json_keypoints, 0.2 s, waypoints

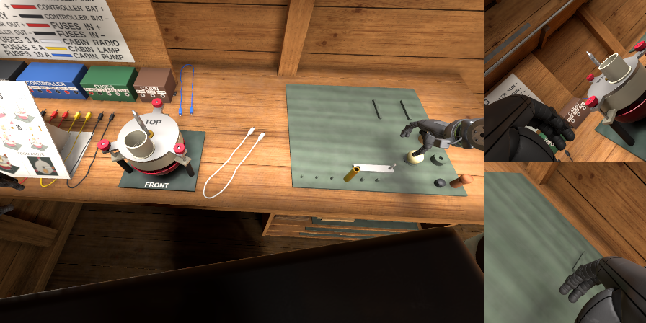R 396 -556 933, 0 1 -100, 99 -12 0, 56, tips 13 5 104, 20 74 105, 5 74 105, -8 34 56, -17 33 50. L 340 440 1032, 37 -21 -91, -78 45 -42, 32, tips 13 -17 105, 20 -62 105, 5 -61 105, -8 -34 56, -18 -33 50. Base. Camera 117 -10 1445, 50 -7 -87, -15 -99 0
{"right": {"points": [396.5, -557.4, 1052.7, 358.5, -551.7, 932.9, 433.8, -560.5, 932.6], "thumb": [12.9, 5.2, 104.1], "index": [19.6, 73.6, 105.1], "middle": [4.9, 73.6, 105.1], "ring": [-8.3, 33.9, 55.8], "little": [-17.3, 32.7, 50.0]}, "left": {"points": [295.8, 465.6, 1140.9, 319.5, 451.9, 1021.2, 360.4, 428.3, 1043.3], "thumb": [12.9, -16.9, 104.6], "index": [19.7, -61.7, 105.1], "middle": [5.0, -61.4, 105.5], "ring": [-8.4, -34.0, 55.7], "little": [-18.1, -32.7, 50.4]}, "base": [0.0, 0.0, 0.000]}

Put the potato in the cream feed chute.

{"right": {"points": [391.8, -611.6, 1028.7, 354.1, -604.6, 908.8, 428.9, -618.0, 908.6], "thumb": [13.0, 5.1, 104.1], "index": [19.5, 73.8, 105.1], "middle": [4.9, 72.8, 105.1], "ring": [-8.4, 34.0, 55.3], "little": [-17.7, 32.9, 49.9]}, "left": {"points": [296.0, 465.6, 1140.9, 319.7, 451.8, 1021.2, 360.4, 428.4, 1043.2], "thumb": [13.0, -16.6, 104.5], "index": [20.0, -62.4, 104.9], "little": [-17.9, -32.6, 50.5]}}
